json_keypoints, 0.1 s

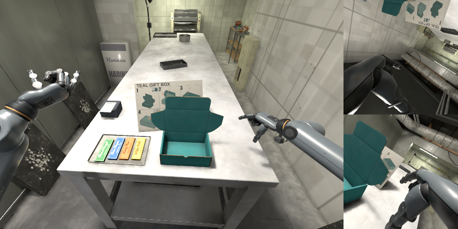R 674 -331 195, 35 28 -90, 84 33 43, 71, tips 17 -13 122, 29 105 124, 6 44 75, -13 40 67. L 577 388 493, 83 30 46, -38 92 9, 71, tips 17 13 122, 29 -105 124, 6 -44 75, -13 -40 67. Base. Head 3 38. Camera 136 4 683, 79 4 -62, 5 -100 0
{"right": {"points": [632.6, -364.1, 302.8, 635.8, -345.6, 175.9, 712.4, -315.7, 214.8], "thumb": [16.9, -13.0, 121.9], "index": [29.0, 104.9, 123.5], "middle": [5.6, 44.1, 74.9], "ring": [-13.1, 39.9, 67.1]}, "left": {"points": [476.6, 351.3, 437.5, 559.3, 429.6, 496.7, 594.3, 346.1, 488.5], "thumb": [16.9, 13.0, 121.9], "index": [29.0, -105.0, 123.5], "middle": [5.6, -43.9, 75.0], "ring": [-13.1, -40.3, 67.0]}, "base": [0.0, 0.0, 0.000], "head": [0.045, 0.663]}

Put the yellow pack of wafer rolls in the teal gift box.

{"right": {"points": [632.6, -364.4, 302.5, 636.0, -345.7, 175.6, 712.3, -315.9, 214.4], "thumb": [16.8, -12.7, 121.9], "index": [29.1, 105.0, 123.5], "middle": [5.6, 44.1, 74.8], "ring": [-13.3, 39.9, 67.0]}, "left": {"points": [525.2, 316.5, 419.3, 619.6, 403.4, 419.1, 649.0, 324.1, 452.0], "thumb": [16.8, 12.6, 122.0], "index": [29.1, -105.0, 123.5], "middle": [5.6, -44.0, 75.8], "ring": [-13.0, -40.3, 66.9]}}
